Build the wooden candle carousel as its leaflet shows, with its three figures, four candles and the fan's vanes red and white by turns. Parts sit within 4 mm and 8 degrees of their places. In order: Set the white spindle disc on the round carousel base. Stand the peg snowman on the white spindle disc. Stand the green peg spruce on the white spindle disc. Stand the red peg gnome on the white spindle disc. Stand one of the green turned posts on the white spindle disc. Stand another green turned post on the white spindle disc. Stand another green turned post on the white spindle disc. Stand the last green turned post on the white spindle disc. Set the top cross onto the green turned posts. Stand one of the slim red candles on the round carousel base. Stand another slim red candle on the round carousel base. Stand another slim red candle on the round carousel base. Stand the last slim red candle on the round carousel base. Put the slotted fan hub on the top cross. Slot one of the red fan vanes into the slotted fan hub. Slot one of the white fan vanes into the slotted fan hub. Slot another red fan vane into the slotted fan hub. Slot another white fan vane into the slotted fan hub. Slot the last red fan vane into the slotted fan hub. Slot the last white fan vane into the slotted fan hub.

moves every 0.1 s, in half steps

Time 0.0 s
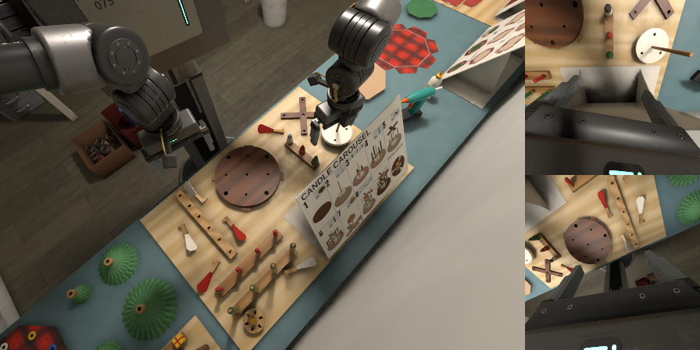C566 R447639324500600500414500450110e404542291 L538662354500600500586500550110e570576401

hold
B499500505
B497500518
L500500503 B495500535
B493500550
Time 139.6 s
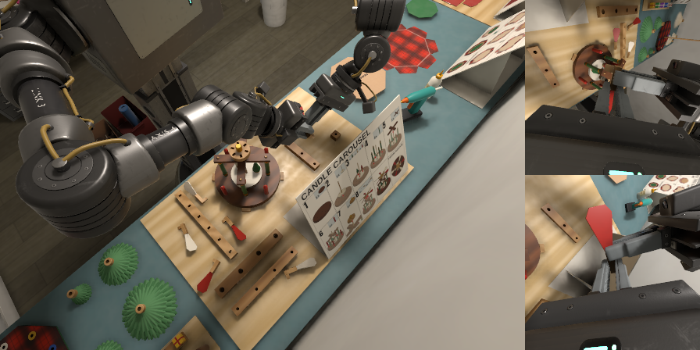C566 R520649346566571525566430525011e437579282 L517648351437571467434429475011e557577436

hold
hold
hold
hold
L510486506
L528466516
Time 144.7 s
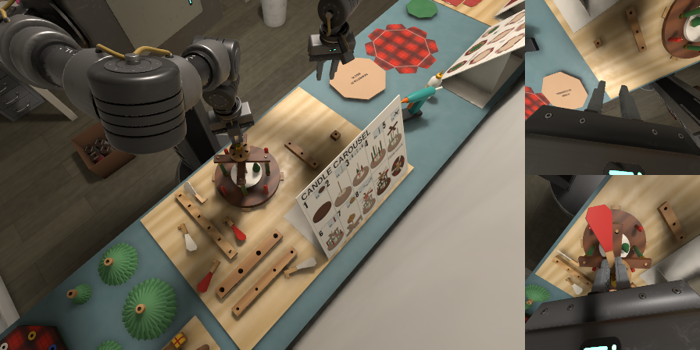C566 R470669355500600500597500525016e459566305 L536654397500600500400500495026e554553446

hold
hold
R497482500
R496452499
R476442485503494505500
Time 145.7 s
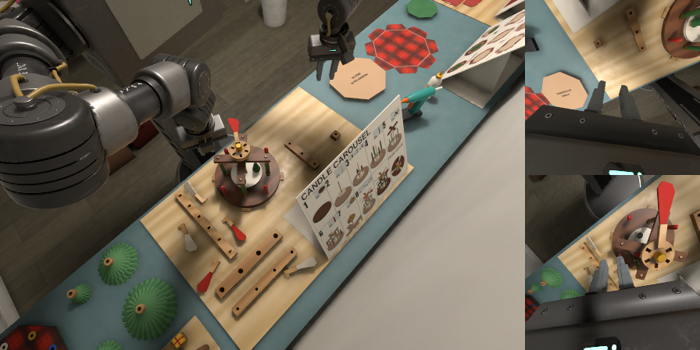C566 R449661341483598513590510542017e439561287 L536654396500600500400500495026e554553446

R430546459522478521503
R443570468523478519500
R455588475524478518500
R466596482524478518500
R472602484523478517500
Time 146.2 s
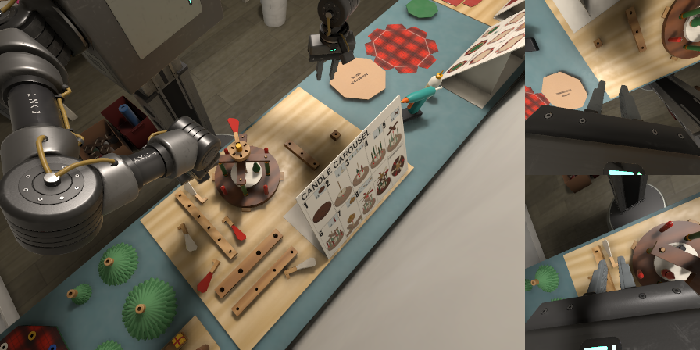C566 R437681334463589528578513561020e429580277 L536654397500600500400500495026e554553446

R472600487521480515500e505602504
R472596490520482514500e499602507
R475582495518486510500e497594510
R477564499512490508500e498570512
R482542503
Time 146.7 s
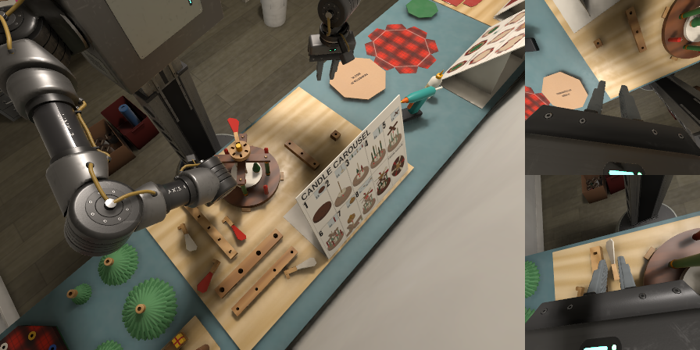C566 R430702332451579535569511572020e430603279 L536654397500600500400500495026e554553446

R489522507
R495510506
R496506505
hold
hold
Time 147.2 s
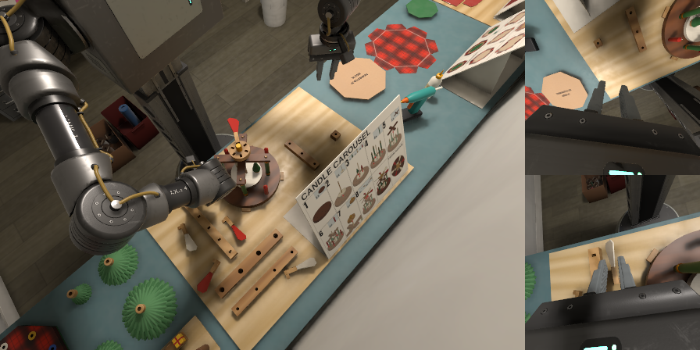C566 R429704333451580535569511572020e429606280 L536654397500600500400500495026e554553446

hold
hold
R500498500
hold
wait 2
R488518508
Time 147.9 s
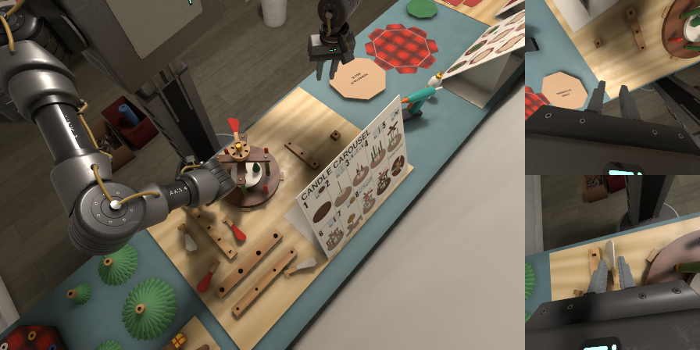C566 R429704333451580535569511572020e429606280 L536654397500600500400500495026e554553446

R476536516
R468546520
R470546519501500498500e476554506
R476540516e476550506
R482526511e483534504 L500500500
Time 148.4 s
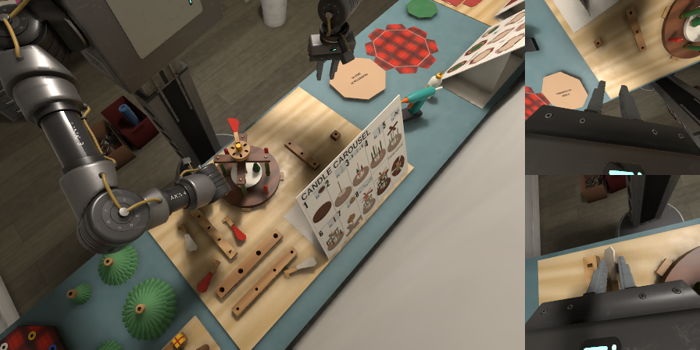C566 R423713337451580535569510572020e425616281 L536654397500600500400500495026e554553446

R492512506
R497504503
hold
R500500500500500500480
R500500500
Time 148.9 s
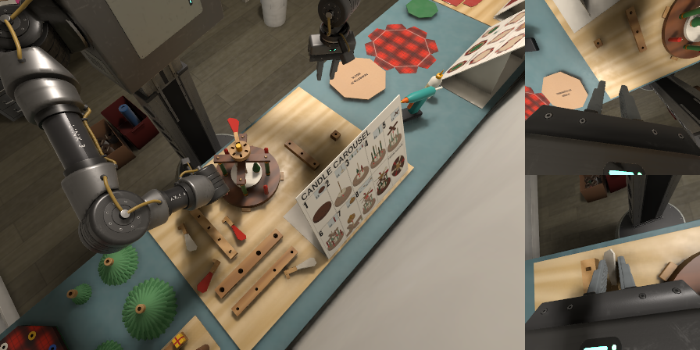C566 R421716338451580535569510572020e424618281 L536654397500600500400500495026e554553446

hold
hold
hold
hold
hold
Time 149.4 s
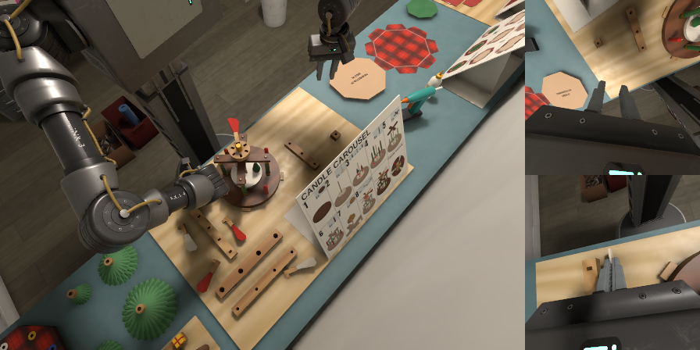C566 R421715338451580535569511572002e425618281 L536654397500600500400500495026e554553446

R503472500502502501500 L489492485495512493500
R505440497500508503500 L476484472489522485500
R512426489499520504500 L469482463486528483500
R516434485499532507500 L465486460484530481500
R520442483501538508500 L465490460484530481500
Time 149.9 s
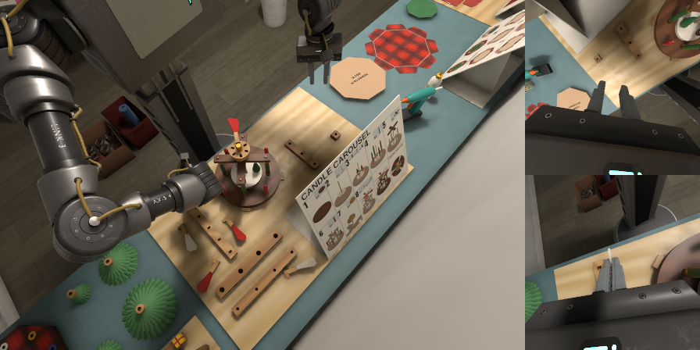C566 R424701336455578542579513560002e420610276 L530651389511599489402513515026e551550440

R522444480499538510500 L465490460483530483500
R524444481499538510500 L465490460485530484500
R524444481499538510500 L467490462485530484500e478486455
R524446481499538510500 L465490460484530481500e477490449
R522446480501538508500 L465488460484530481500e478492452
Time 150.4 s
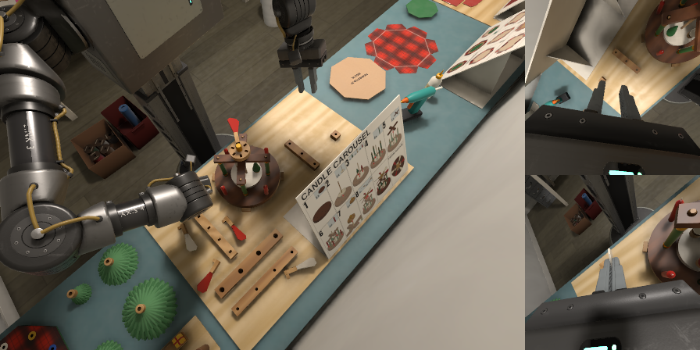C566 R430687331465575555593521530002e409601270 L521649379521593471412531537026e547547429

R524446481501538508500 L464490459484530481500
R524446481499538510500e459466486 L465490460484530481500
R528448482499538510500 L464490462483530483500
R530448483501538511500 L464488462483530483503
R533452486502536513500 L464488462485530484500
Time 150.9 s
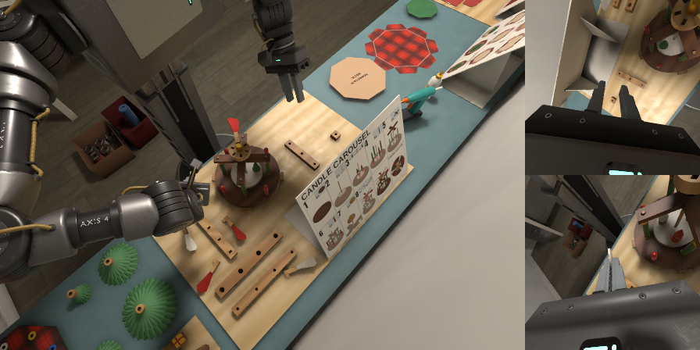C566 R437674326479573565596530498002e399594267 L512646369525584452431550552028e541547416

R536456489504536514500 L463488461484530481500
R542460491507536514500 L464490459484530481500
R545462493507536514500 L464490459484530481500
R548466496508536515500 L463488461484530481500
R551470499510534516500 L461488462485528484500
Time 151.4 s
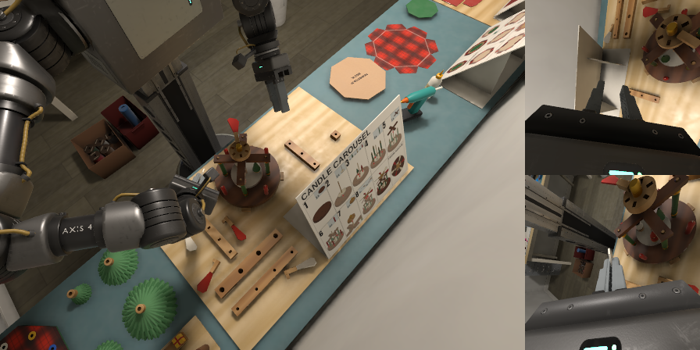C566 R448664324492567574586543471002e395592266 L503643359523573435455567560029e534550405

R556474503511532518500 L461488462485530484500e479516469
R560476504511532518500 L461488462484530481500e486520473
R563478506513532519500 L461488462484530481500e496530481
R564480507514532517500 L461488462483530483500
R564482507516532519500 L461490459483530483500
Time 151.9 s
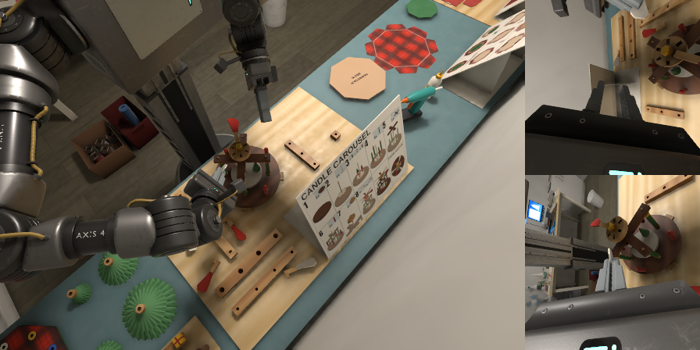C566 R463658325503558581567559455002e399595267 L492640349514560421482580558029e532557399

R564482507516532519500 L464494456485528484500
R566482509516532519500 L477502462489520488500
R566480506514532517500 L493508471
R566480506514532517500e516518506 L500508482
R563480506516532519500 L498506490
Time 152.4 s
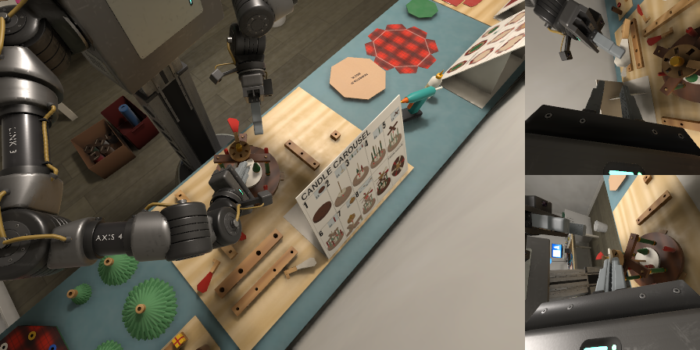C566 R480653327518549586542575449002e404601269 L489641341509555417494584554029e542578405

R563482506516532519500
R564484505514530517500
R567482504514532517500 L500500500
R566482506516532519500
R563484509514530517500
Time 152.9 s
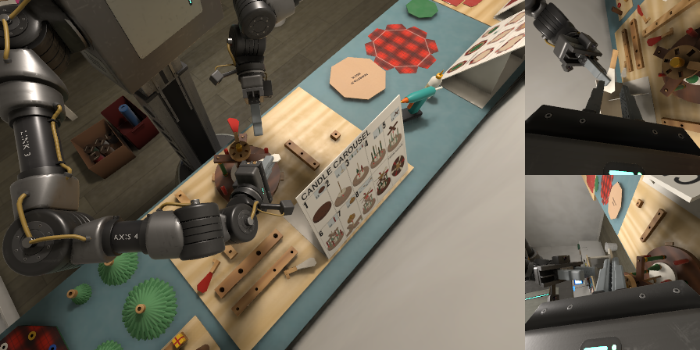C566 R497649328533541585515586452002e408607271 L489641340509554417494584554029e543580406

R559486511513528516500
R543492518508518509500
R523498522
R510500519
R505498512500500500500
